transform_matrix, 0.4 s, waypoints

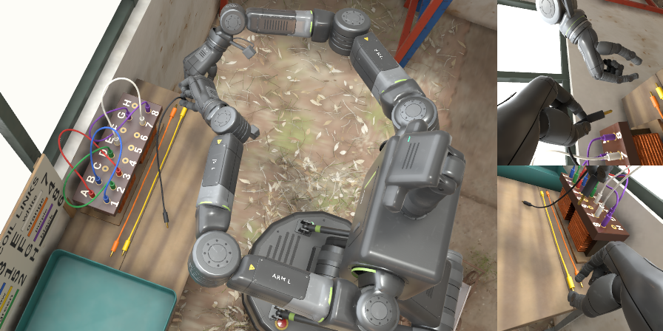R 559 -261 95, -10 25 -96, 60 79 15, 7, tips 15 31 124, 15 63 125, 6 44 74, -10 40 66, -21 39 59. L 569 -157 228, 67 7 -74, -24 96 -13, 0, tips 15 -38 124, 16 -56 125, 6 -44 67, -10 -42 60, -21 -40 54. Base. Camera 341 439 1509, 1 -35 -94, -94 -32 10
right matrix: -0.796 0.598 -0.096 0.559 0.561 0.788 0.254 -0.261 0.227 0.148 -0.963 0.095; gripper: 0.007; thumb: 0.015 0.031 0.124; index: 0.015 0.063 0.125; middle: 0.006 0.044 0.074; ring: -0.010 0.040 0.066; little: -0.021 0.039 0.059
left matrix: -0.704 -0.236 0.670 0.569 -0.260 0.963 0.067 -0.157 -0.661 -0.127 -0.740 0.228; gripper: 0.000; thumb: 0.015 -0.038 0.124; index: 0.016 -0.056 0.125; middle: 0.006 -0.044 0.067; ring: -0.010 -0.042 0.060; little: -0.021 -0.040 0.054
base: 0.000 0.000 0.000

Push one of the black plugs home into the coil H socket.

right matrix: -0.824 0.559 -0.092 0.561 0.528 0.817 0.234 -0.260 0.206 0.144 -0.968 0.095; middle: 0.006 0.043 0.074; ring: -0.010 0.040 0.065
left matrix: -0.618 -0.052 0.784 0.611 -0.042 0.999 0.033 -0.141 -0.785 -0.012 -0.620 0.231; thumb: 0.015 -0.043 0.123; index: 0.017 -0.051 0.124; ring: -0.010 -0.041 0.060
